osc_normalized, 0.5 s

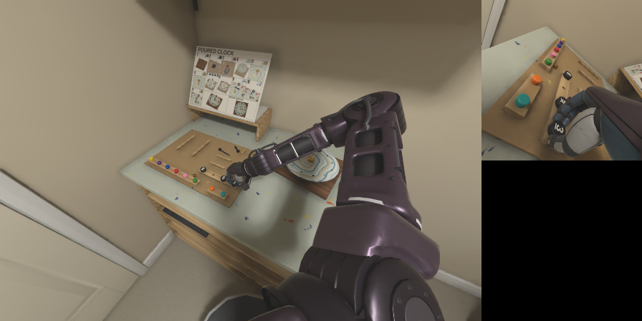R 462 -248 33, 7 2 -100, 95 30 7, 18, tips 13 24 105, 20 54 105, 5 54 105, -8 34 51, -18 33 46. Base. Head -34 44. Camera 119 -49 531, 60 -40 -69, -56 -83 0

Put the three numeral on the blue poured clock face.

[0.001, -0.002, 0.058, 0.000, 0.000, 0.000, 0.94, 0.008, 0.057, -0.025, -0.003, -0.030, -0.009, -0.003, -0.026, -0.015, 0.001, 0.002, -0.014, -0.002, 0.007, -0.009, 0.000, 0.000, 0.000, 0.000, 0.000]
